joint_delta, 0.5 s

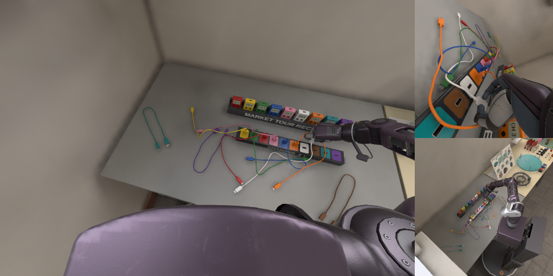R joints 63 76 -106 71 158 -45 -130, 407 -414 845, 26 -1 -97, 25 97 6, 6, tips 14 25 91, 15 49 92, 5 37 53, -9 36 47, -18 35 43. Torso joints 731. Base. Head 0 63. Camera 114 -4 1432, 45 0 -89, 0 -100 0

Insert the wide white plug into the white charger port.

R496497503495502500496494t501511495i502490494m500500500r500500500l500500500 B500500500 E501500
